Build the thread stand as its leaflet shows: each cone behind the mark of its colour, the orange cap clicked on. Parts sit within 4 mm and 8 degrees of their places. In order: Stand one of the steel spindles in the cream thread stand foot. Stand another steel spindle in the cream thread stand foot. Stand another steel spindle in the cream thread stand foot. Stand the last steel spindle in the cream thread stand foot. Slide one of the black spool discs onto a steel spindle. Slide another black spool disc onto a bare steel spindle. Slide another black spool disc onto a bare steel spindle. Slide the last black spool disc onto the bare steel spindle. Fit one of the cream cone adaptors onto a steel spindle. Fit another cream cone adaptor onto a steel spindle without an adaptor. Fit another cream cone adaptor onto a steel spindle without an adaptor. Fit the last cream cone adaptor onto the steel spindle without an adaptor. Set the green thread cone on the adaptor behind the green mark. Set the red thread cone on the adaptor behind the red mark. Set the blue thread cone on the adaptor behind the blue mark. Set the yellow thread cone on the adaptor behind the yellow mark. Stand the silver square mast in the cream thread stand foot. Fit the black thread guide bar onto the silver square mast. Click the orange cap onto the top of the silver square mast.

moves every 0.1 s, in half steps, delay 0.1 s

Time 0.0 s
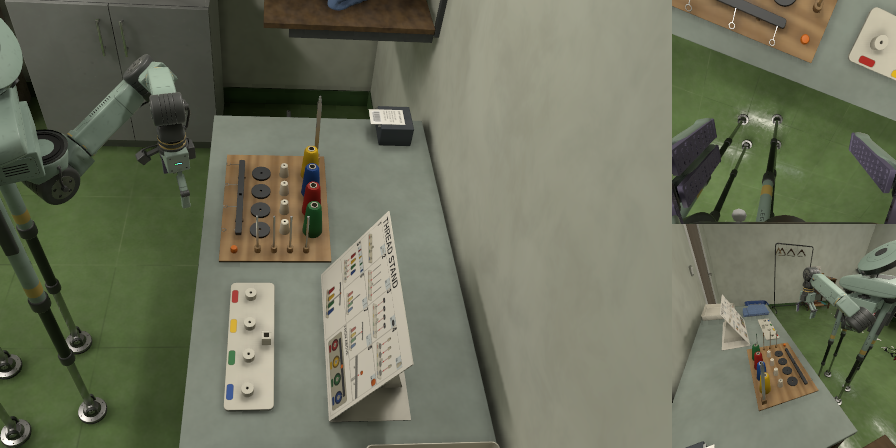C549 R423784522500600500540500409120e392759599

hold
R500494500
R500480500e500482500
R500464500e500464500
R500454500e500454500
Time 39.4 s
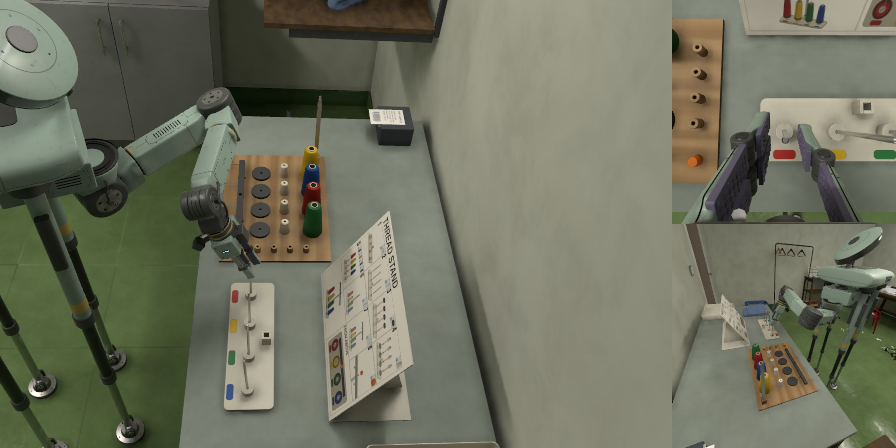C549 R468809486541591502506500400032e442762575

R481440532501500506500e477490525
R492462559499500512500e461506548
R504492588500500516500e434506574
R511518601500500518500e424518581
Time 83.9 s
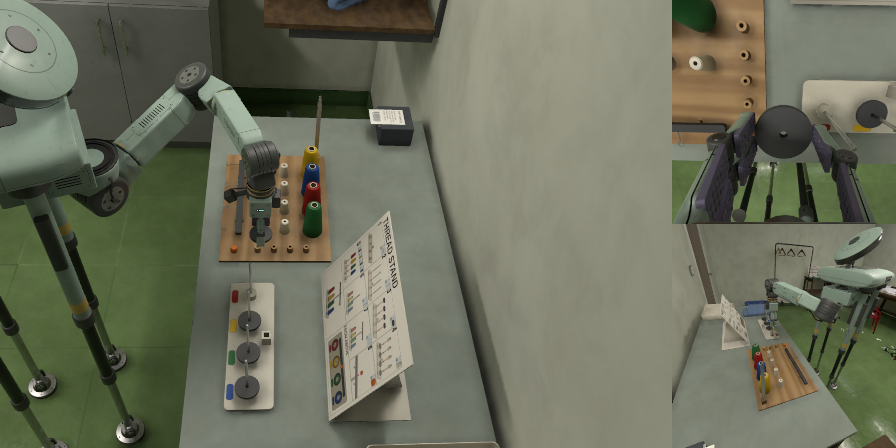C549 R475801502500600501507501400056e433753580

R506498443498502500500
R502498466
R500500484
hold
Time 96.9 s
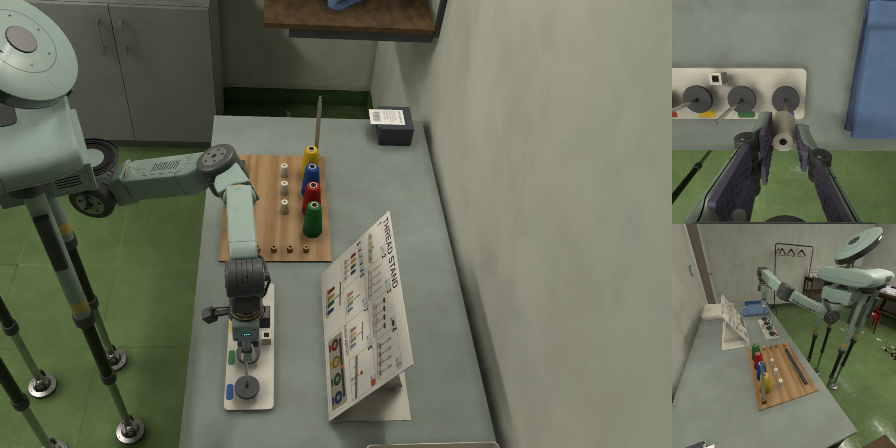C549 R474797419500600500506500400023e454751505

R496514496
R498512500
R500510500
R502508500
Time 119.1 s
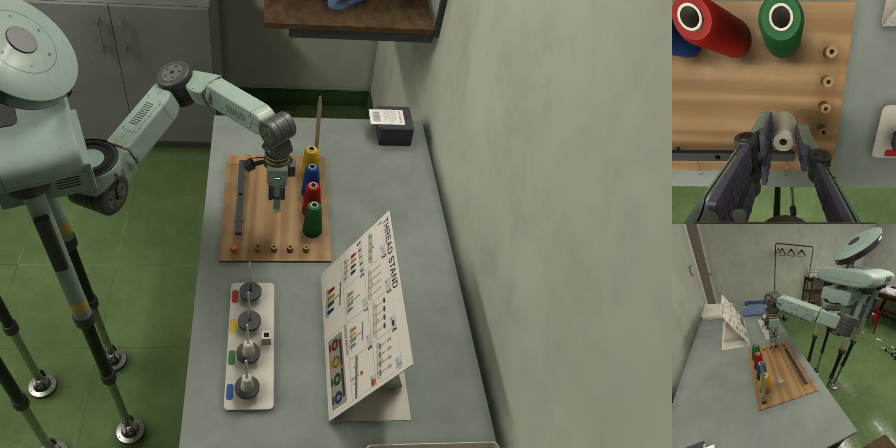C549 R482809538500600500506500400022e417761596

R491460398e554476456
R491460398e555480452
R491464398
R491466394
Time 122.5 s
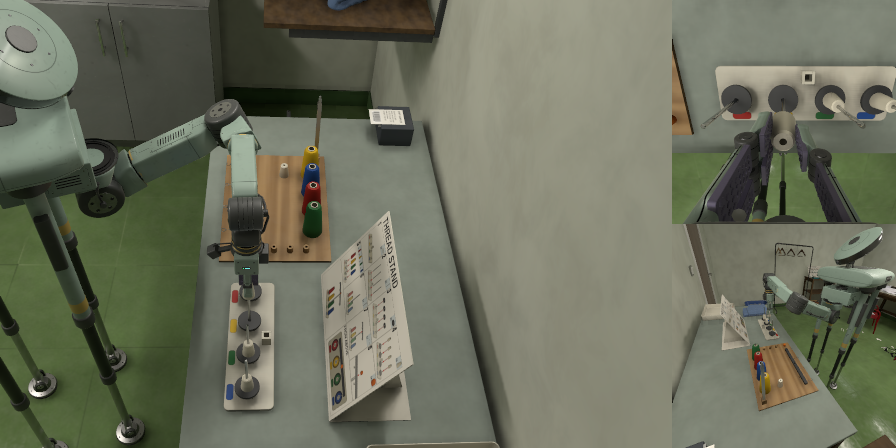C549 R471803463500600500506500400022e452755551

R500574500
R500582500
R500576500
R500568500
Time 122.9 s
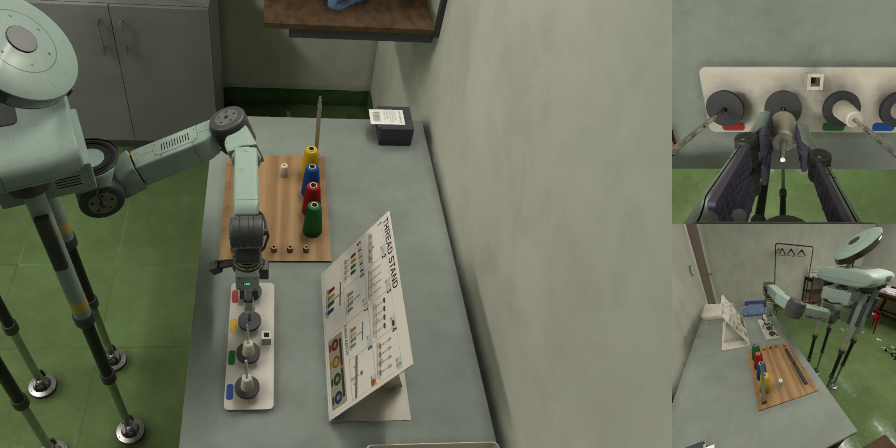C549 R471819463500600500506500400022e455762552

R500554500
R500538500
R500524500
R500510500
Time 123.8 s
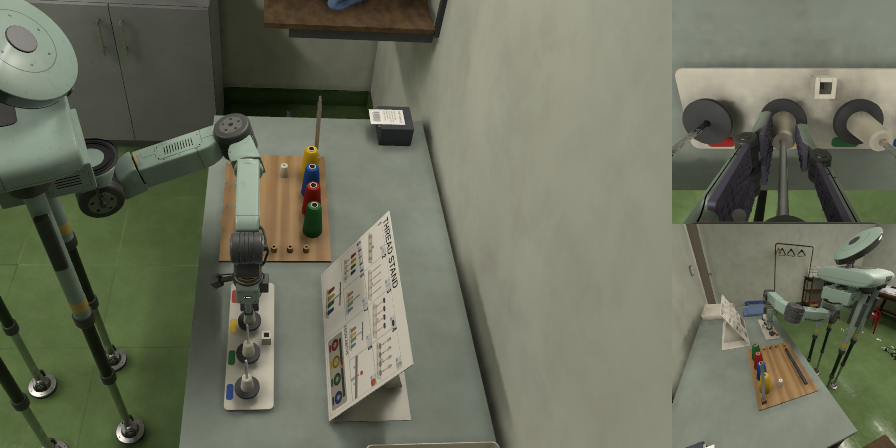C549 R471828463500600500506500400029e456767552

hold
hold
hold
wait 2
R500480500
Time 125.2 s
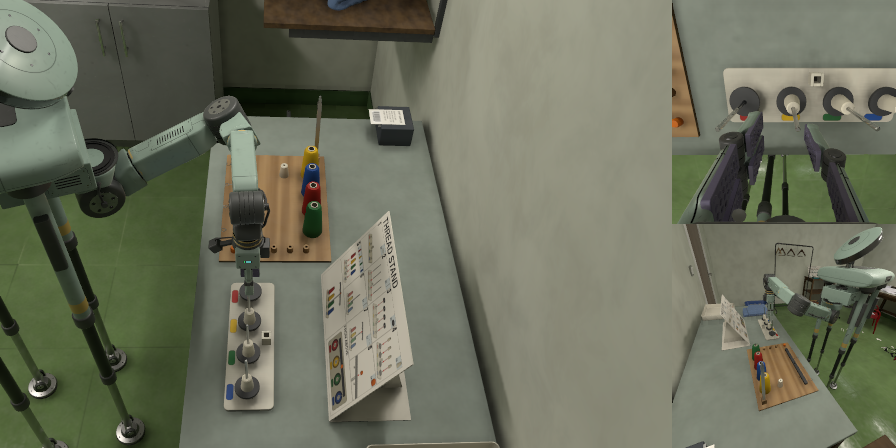C549 R472799474500600500506500400042e449755558

R510498610
R511502616500496500500
R512506613
R512510611502496500500e444518576
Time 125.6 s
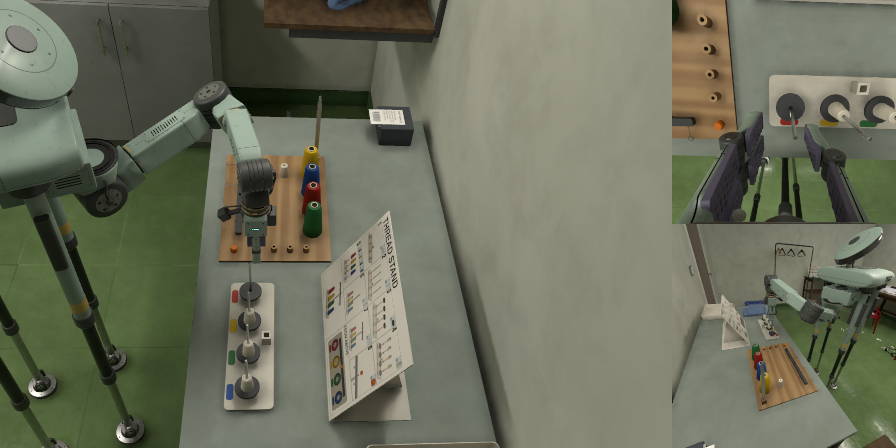C549 R475800498500600499509499400042e439759577

R512516611502496502500e441518571
R511520616e437522569
R512522613500498500500e426502562
R512524609500496500500e427498554
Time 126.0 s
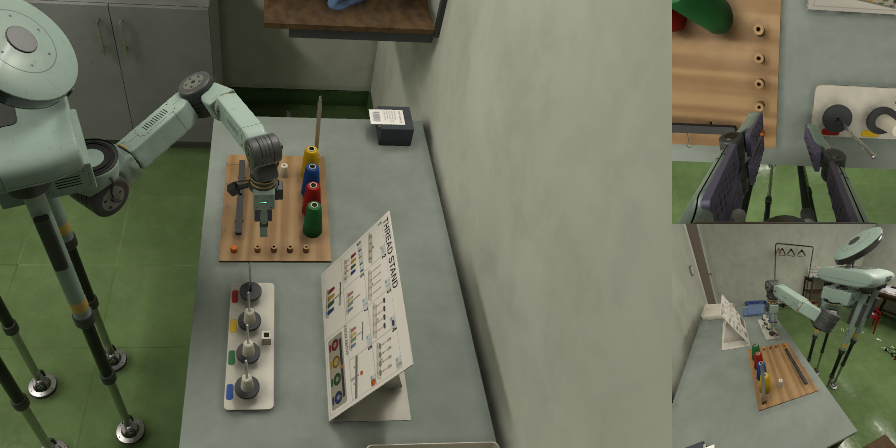C549 R477804519500600499511499401042e425762591

R510526610502496500500
R510528612502496500500
R512528609e444520536
R512528611502496500500e439498529
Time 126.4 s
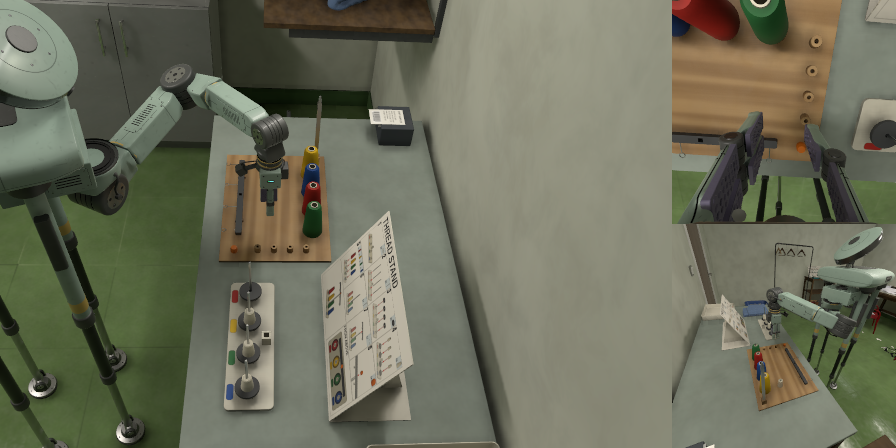C549 R479809542500600500513500401042e412766601

R512526609e440494525
R510526612502496500500
R512526609500496500500
R512526609
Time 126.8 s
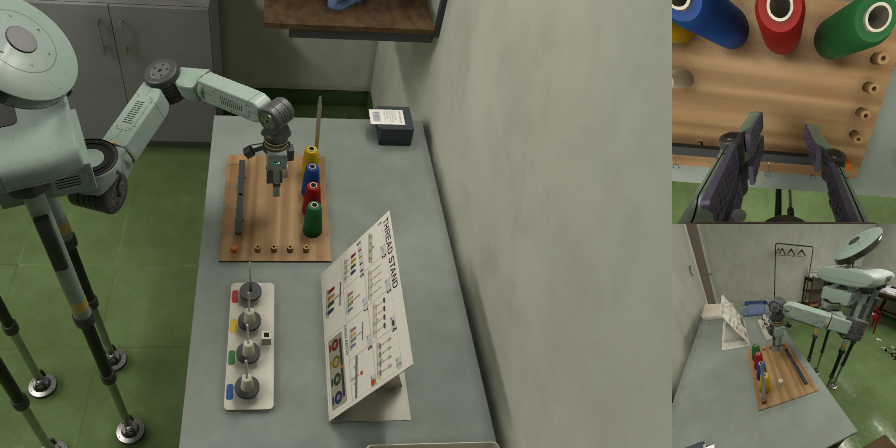C549 R481815565500600499516499401042e402768606

R512528611502496500500
R510528610502496500500
R511526603
R511524597502498500500
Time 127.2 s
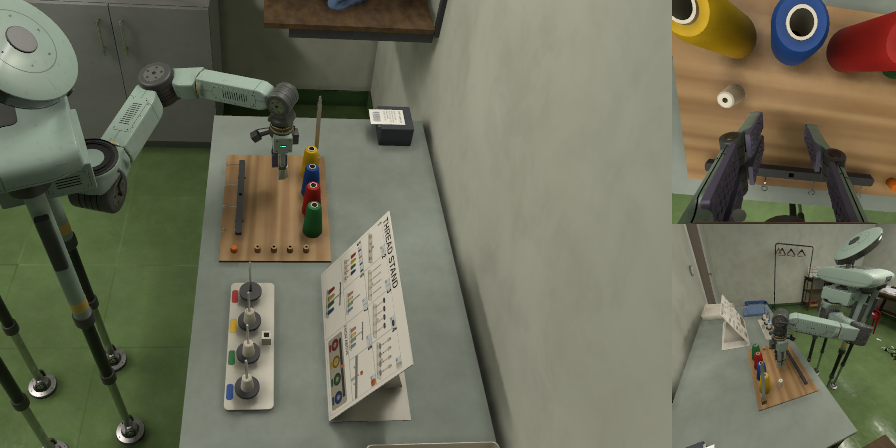C549 R484821588499600499518499402042e397772608

R509520580502498500500
R506514556
R504508536502498498500
R502502516
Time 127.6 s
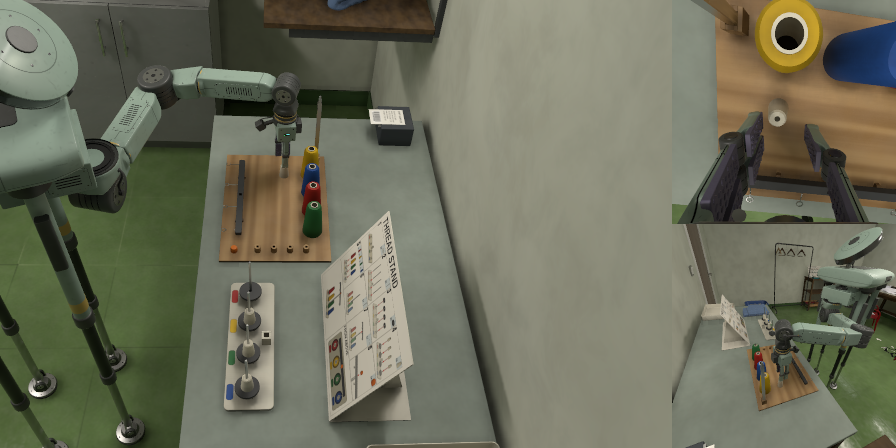C549 R485824601500600500519500402042e396775609

R500500504
hold
hold
R500500500
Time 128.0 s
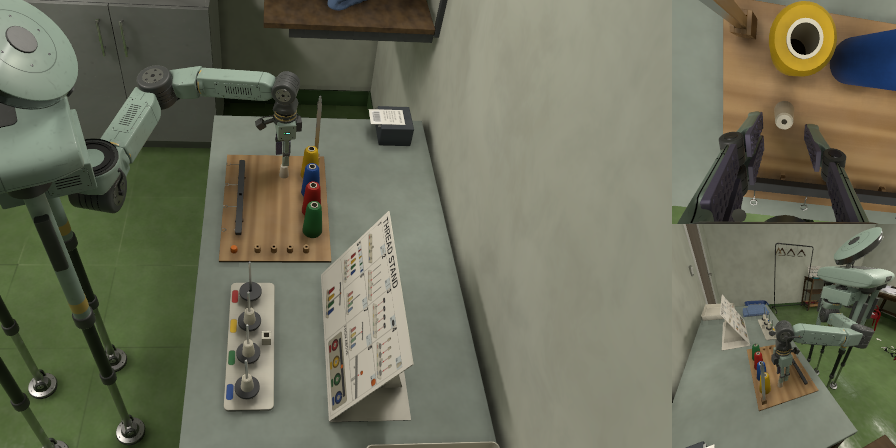C549 R485824602500600500519500402042e395775609

R500504500500500500496
R502518500
R502534500
R500544500
R500546500
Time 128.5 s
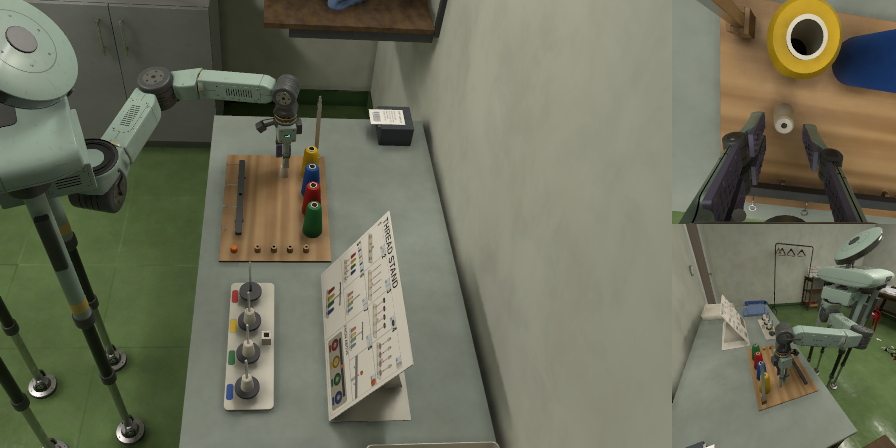C549 R485828602500600500519500402038e395777610

R500536500
R500522500
hold
R500502500
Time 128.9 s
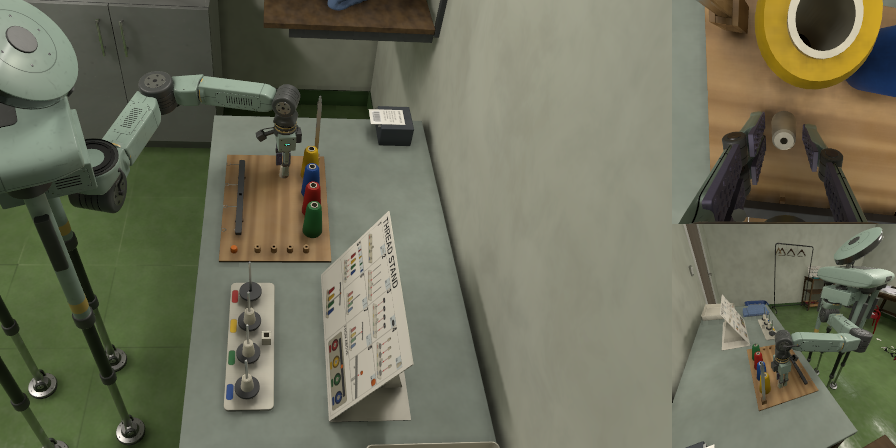C549 R485835602500600500519500402038e395780610

hold
R500500500500500500478
hold
hold
hold
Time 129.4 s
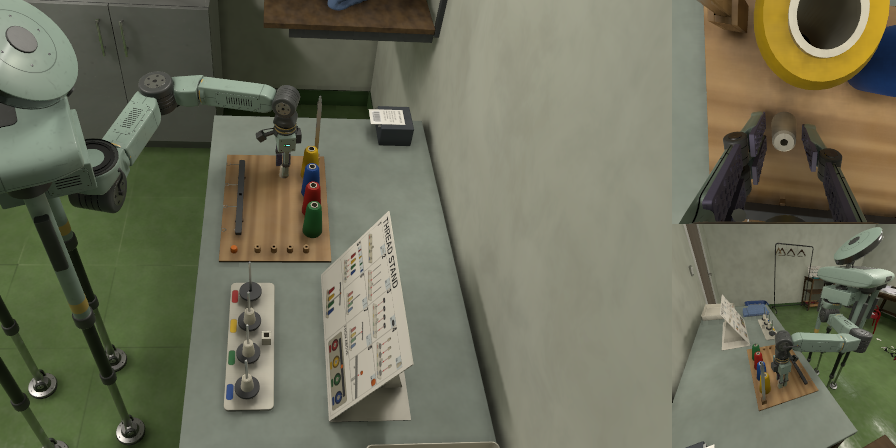C549 R485835602500600500519500402030e395780610

hold
hold
hold
R500500500500500500492
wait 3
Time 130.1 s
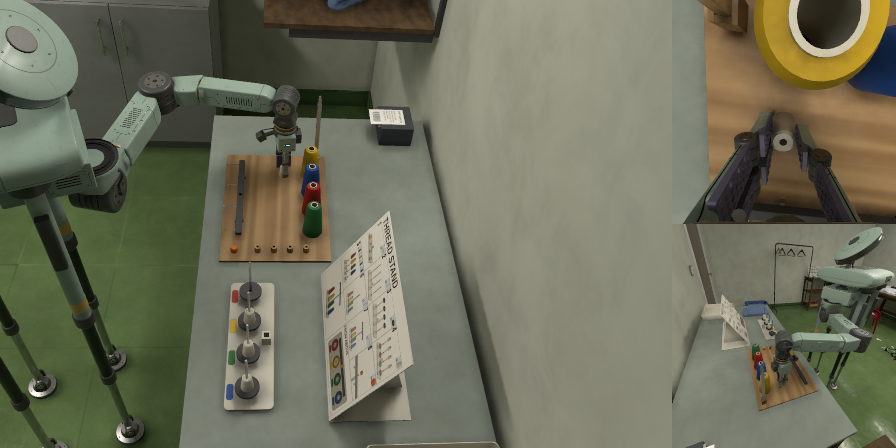C549 R485835602500600500519500402022e395780610

hold
R500480498
R499460490
R498444466
R495444438500502500500
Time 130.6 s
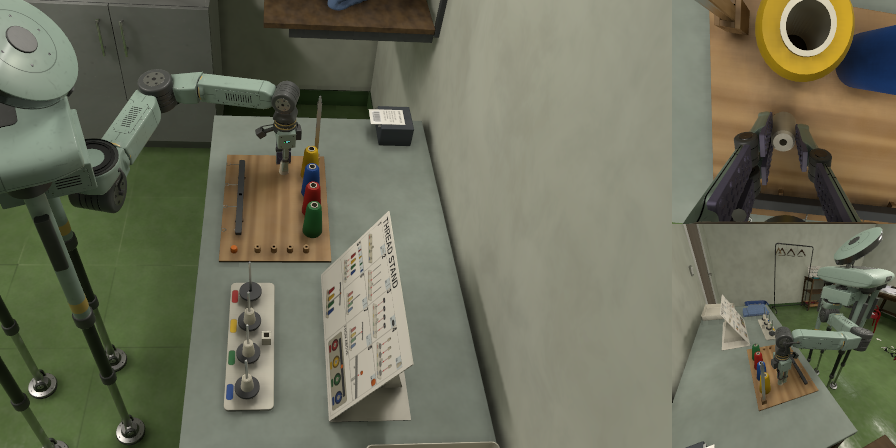C549 R485828599500600500520500402022e395777609

R492450412500504500500
R489460397498504502500
R488466391498504502500
R490466388498504500500
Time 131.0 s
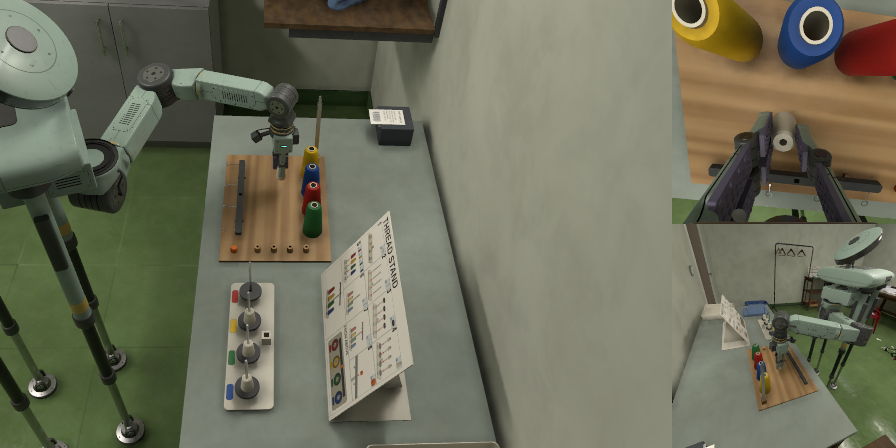C549 R483819579500600501517501401022e398771608

R490466390498504500500
R490466390498504500500
R490464388498504502500
R490464388498504502500
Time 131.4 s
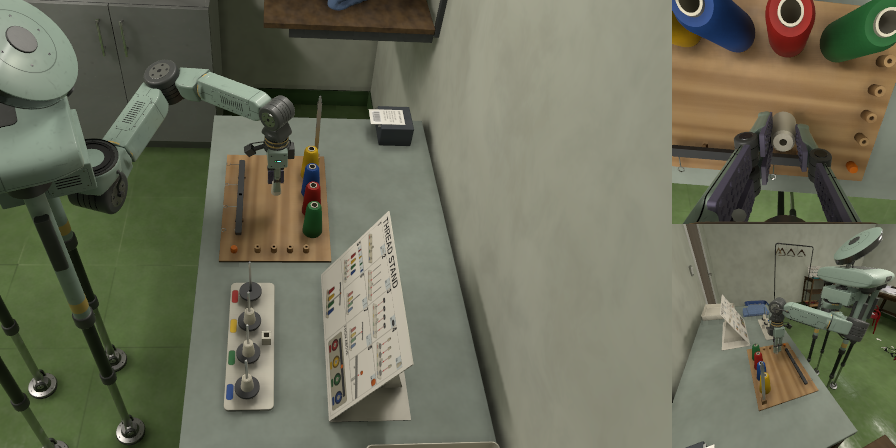C549 R481812556500600500514500401022e405765604

R490466390500504500500
R490466388500504500500
R490466390498504500500
R490466392498504500500
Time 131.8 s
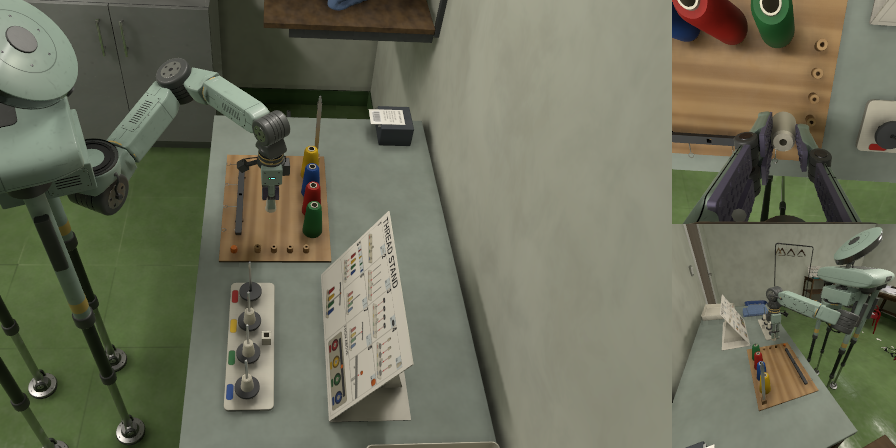C549 R479804533500600501511501401022e416759596

R488466393498504500500e549462450
R488466389498504500500
R490470390498504500500
R490476392500504500500e564488437
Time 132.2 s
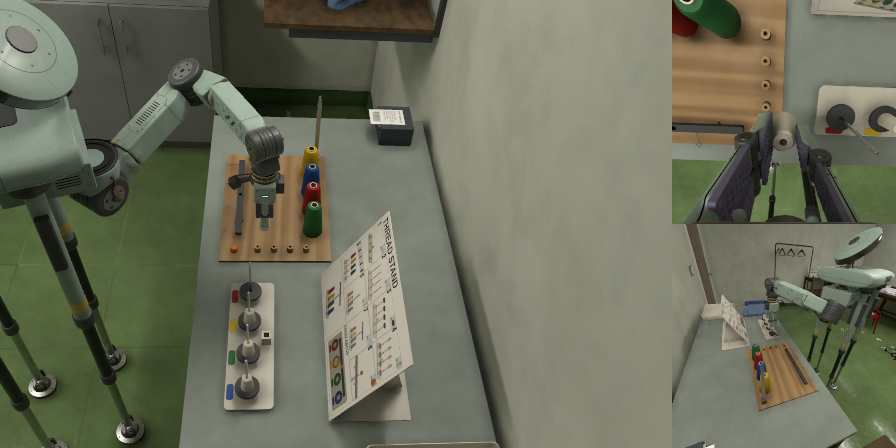C549 R476798510500600500508500400022e427751584

R491484402500504500500e564508441
R493492416498504500500e553508448
R493498438
R496498460
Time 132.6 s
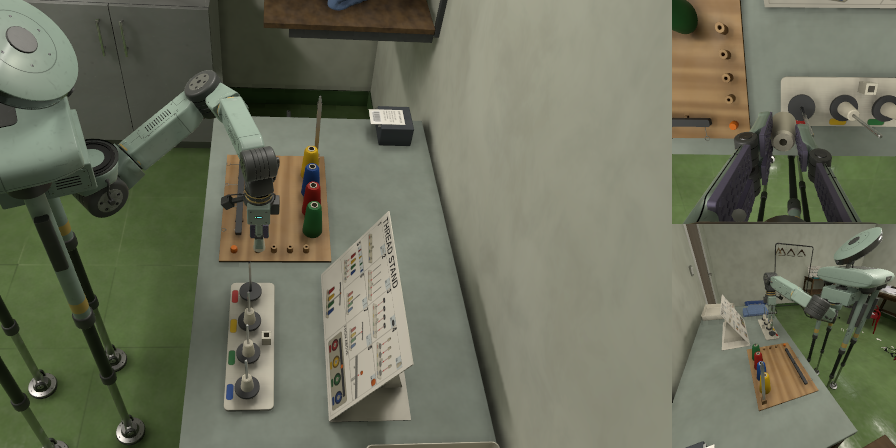C549 R474795492500600500506500400022e438751573

R498500482
hold
hold
hold
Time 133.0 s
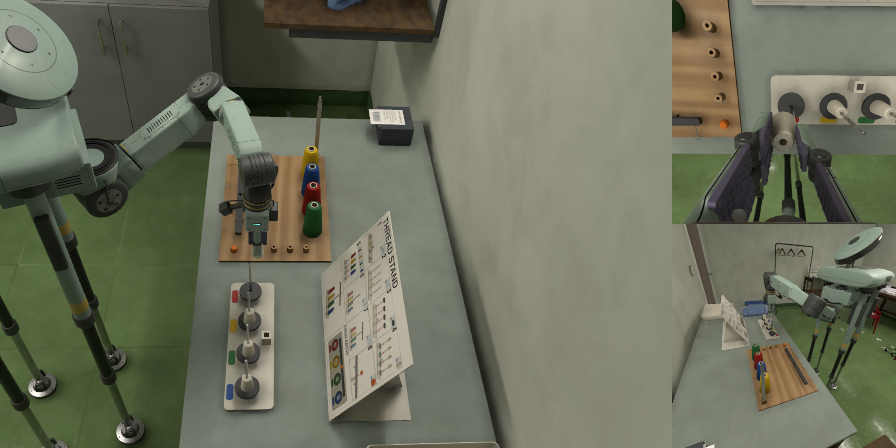C549 R474795490500600500506500400022e439751572

R489502489
R478504478
R475506477
R482508484
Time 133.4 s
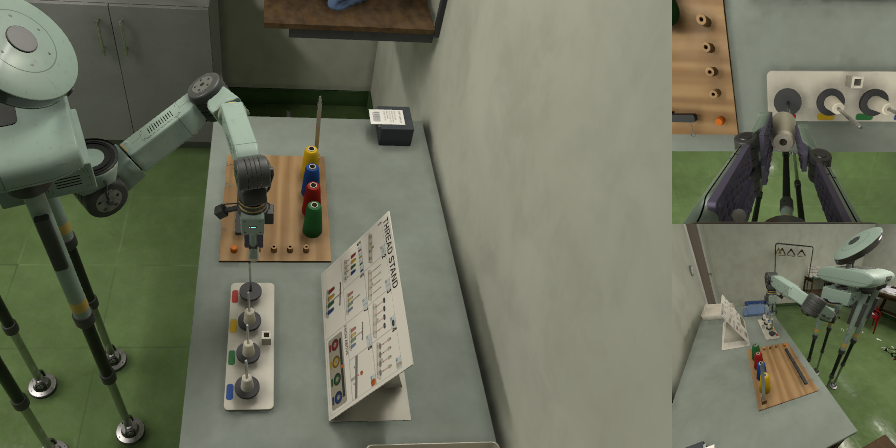C549 R470796486500600500506500400022e440750570

R491512493
R498512496
R500512498
R500512500
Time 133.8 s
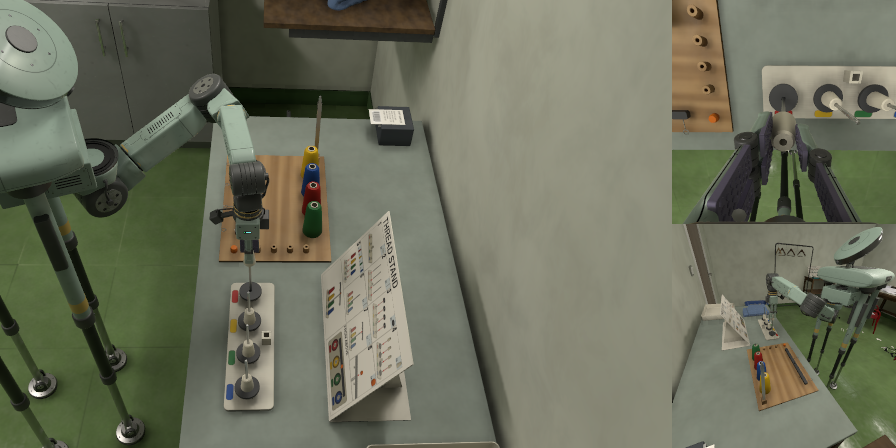C549 R470798485500600500506500400022e440751570

hold
hold
hold
R500518500
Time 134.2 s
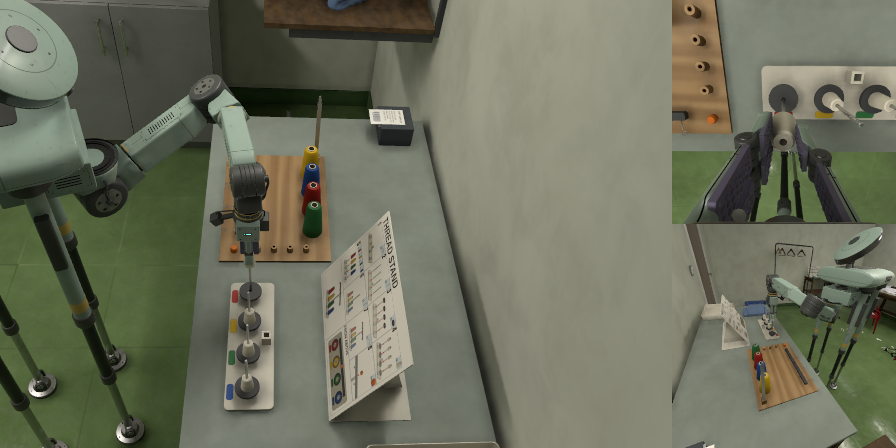C549 R470799486500600500506500400022e440751570

R500538500
R500560500
R500572500
R500578500
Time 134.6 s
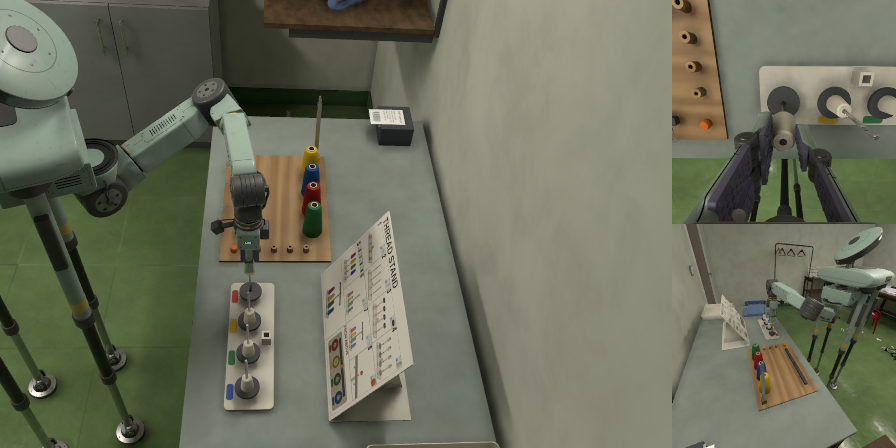C549 R470811486500600500506500400022e442756571

R500578500
R500566500
R500556500
R500538500
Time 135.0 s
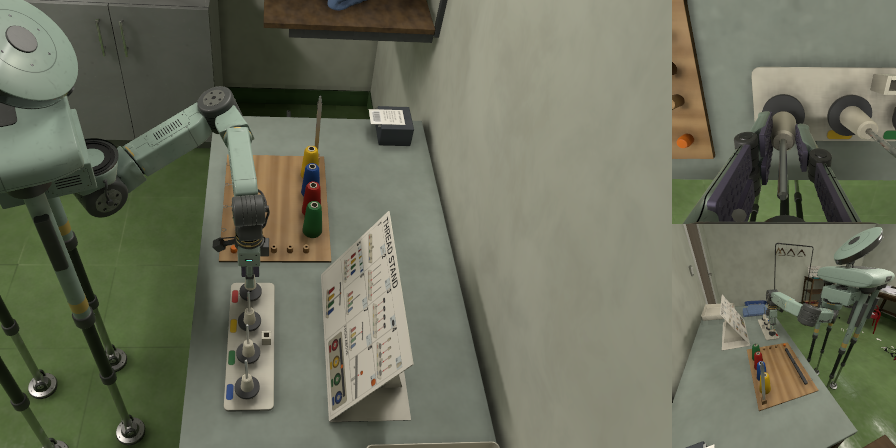C549 R470825485500600500506500400022e444763572

R500522500
R500510500
hold
hold
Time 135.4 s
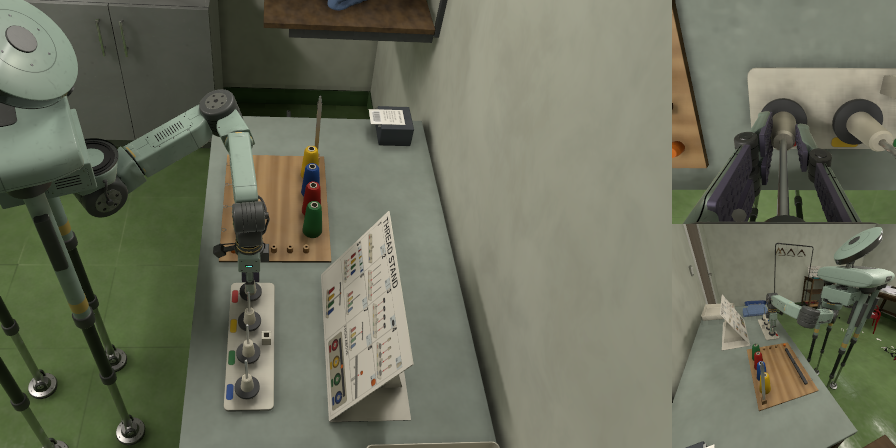C549 R470828485500600500506500400022e445764573

hold
R500502500500500500513
hold
hold
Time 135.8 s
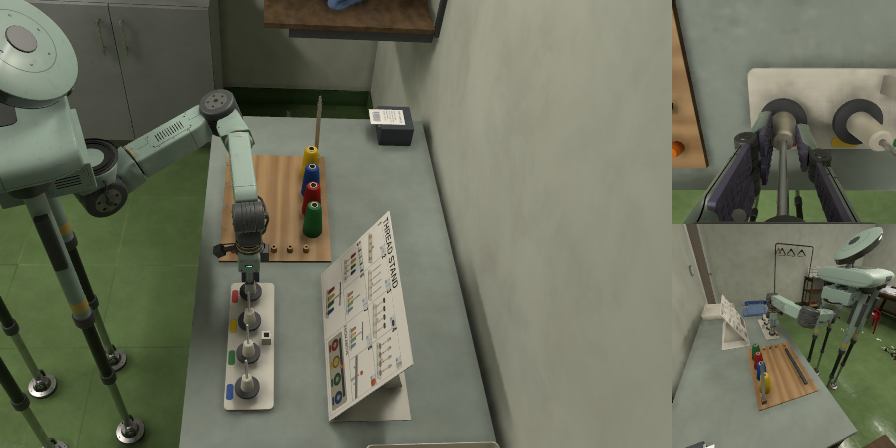C549 R470828485500600500506500400027e445764573

hold
hold
hold
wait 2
R500480500
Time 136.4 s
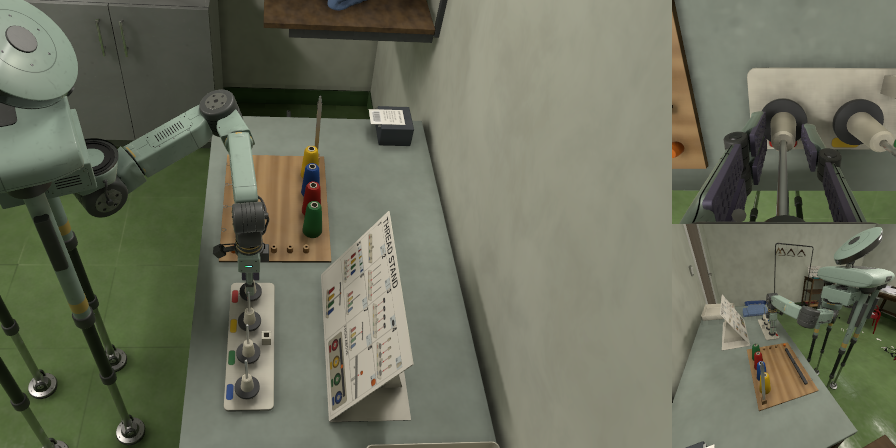C549 R470828486500600500506500400036e445764573

R500456500
R500426500
R500406502
R505396506
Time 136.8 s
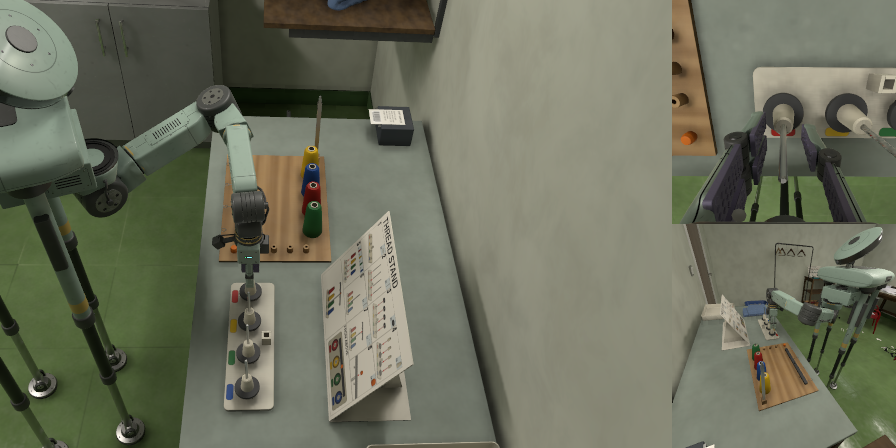C549 R470812486500600499506499400036e443758572

R510404515500500500520
R527434541502500498500
R544464568501500494500e467490534
R558490586501500492500
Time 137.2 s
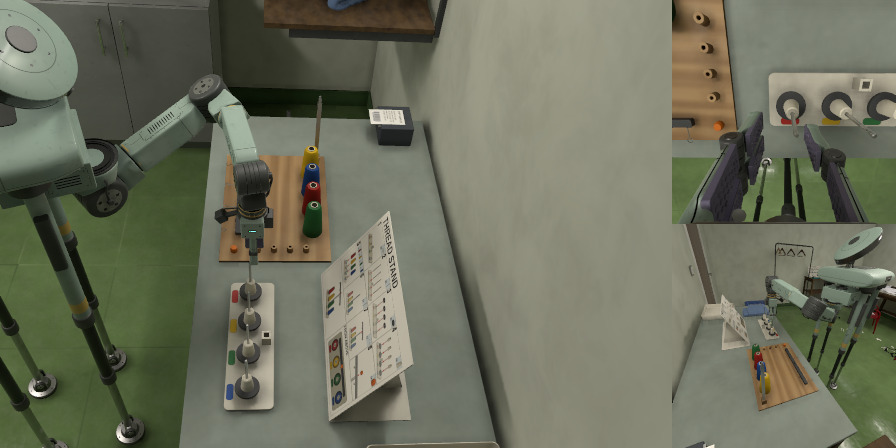C549 R475800493502600500506500400049e438753575

R563502596501500490500
R565512600501500490500
R563516598501500490500
R563518596501500490500
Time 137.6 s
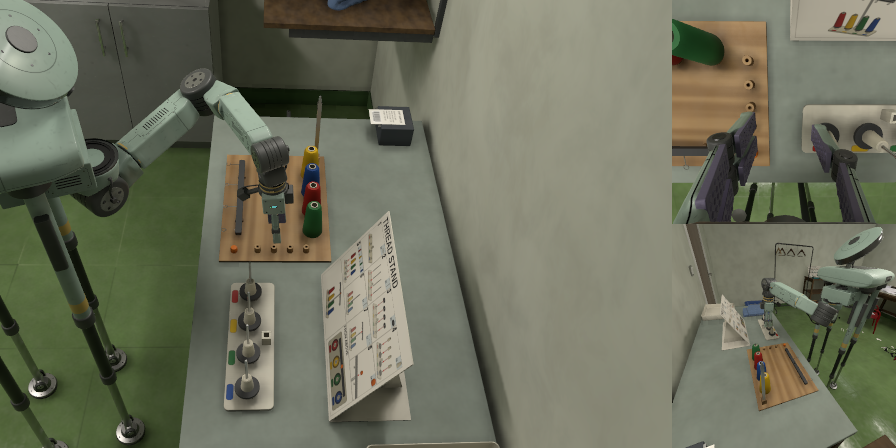C549 R489802516510600500506499400056e431758586

R563518596503500490500
R565520598503500490500
R562518594501500490500
R555516585501500490500
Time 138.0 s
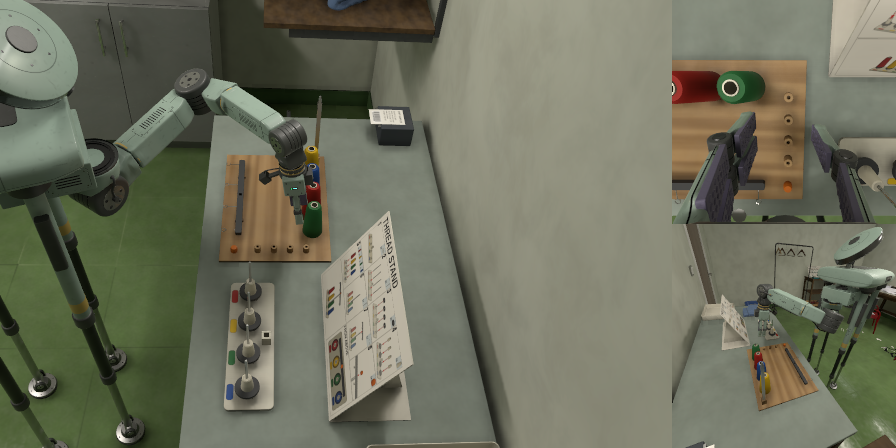C549 R503806536516599500506499400056e425763592

R546514571501500490500
R531510547
R522506534502500496500
R512502515
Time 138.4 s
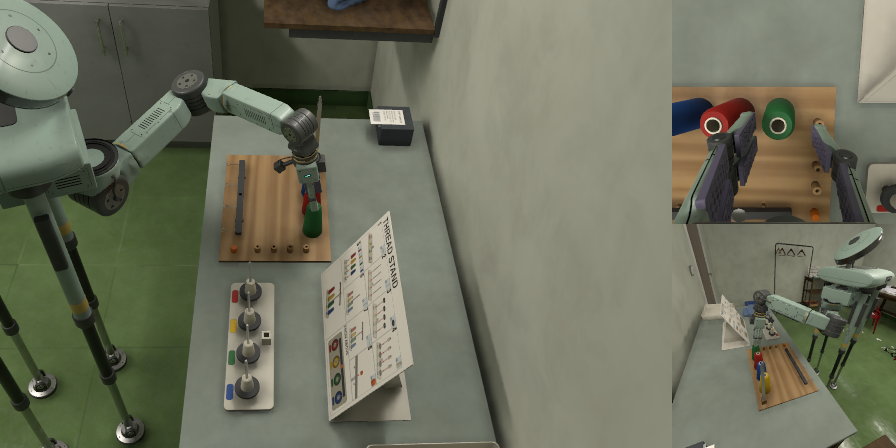C549 R508807545520598501505499400056e423766595

hold
hold
hold
hold
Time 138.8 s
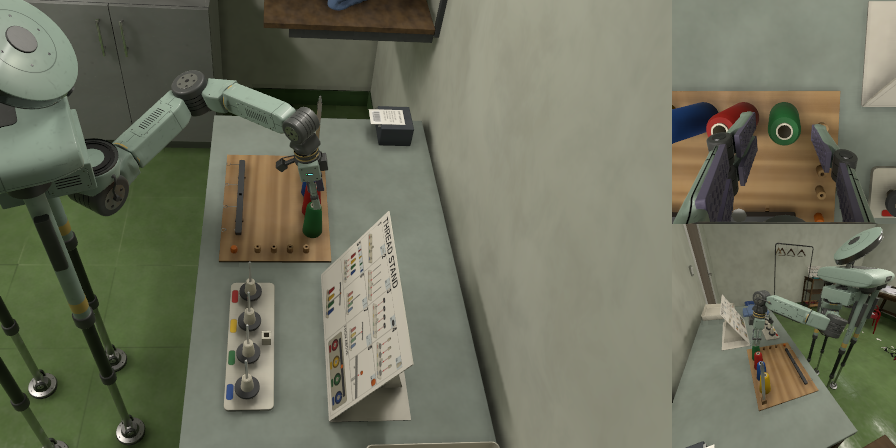C549 R509807546520598501505500400056e423766595

R500514498
R500528498
R500544500
R500548502
R500544500
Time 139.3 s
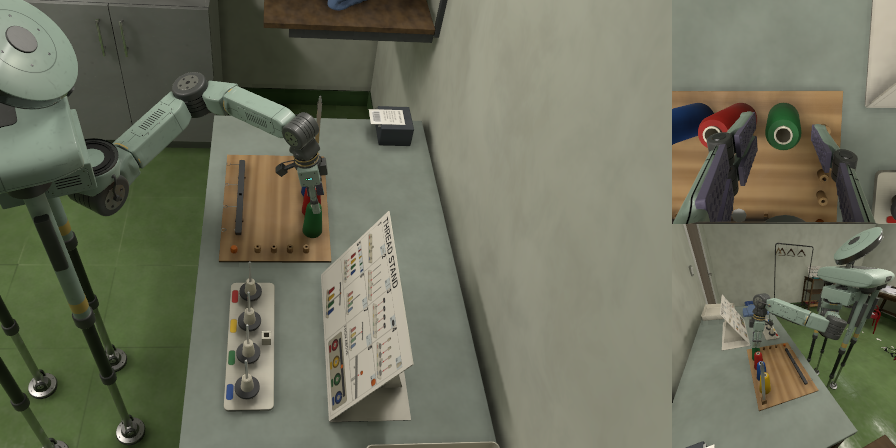C549 R509814545520598501505500400056e423770596

R500536500
R500526500
R500516500
hold
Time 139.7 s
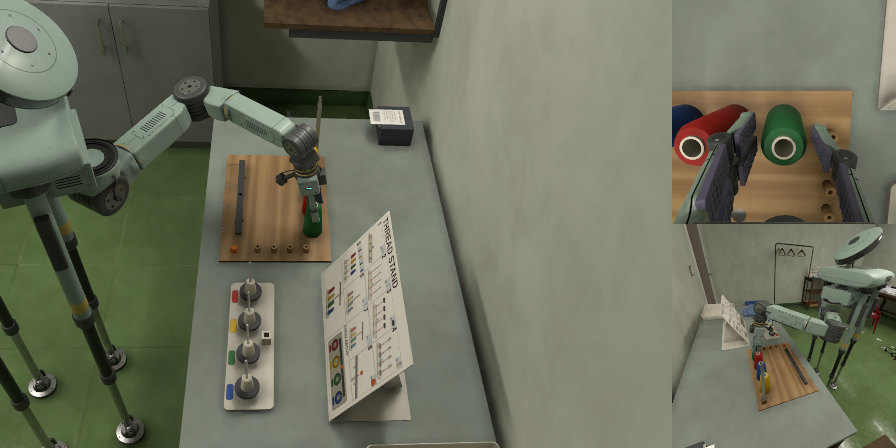C549 R509821545520598501505500400056e423773596

hold
R500500500500500500480
hold
hold
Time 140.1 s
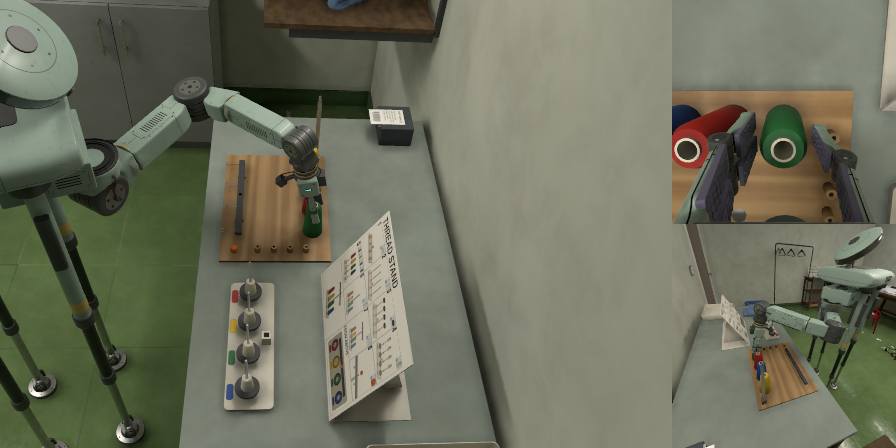C549 R509821545520598501505500400051e423773596

hold
hold
hold
hold
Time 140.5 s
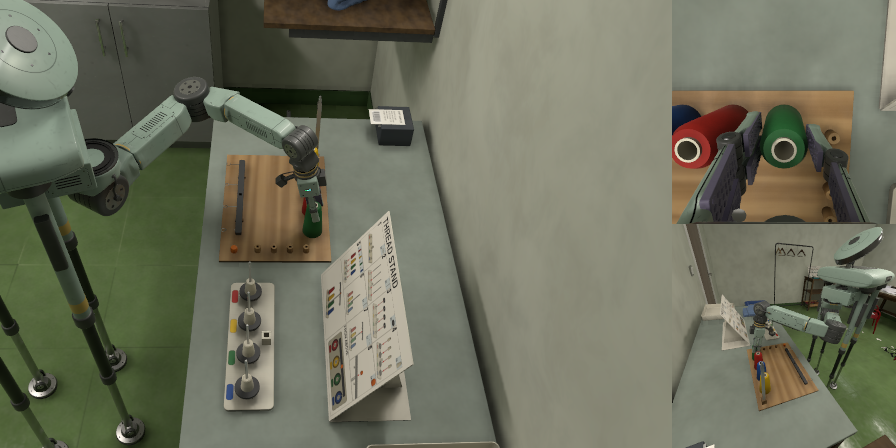C549 R509821545521598501505500400044e423773596

hold
R500482500
R498460498
R495432489
R489418473
R478422446
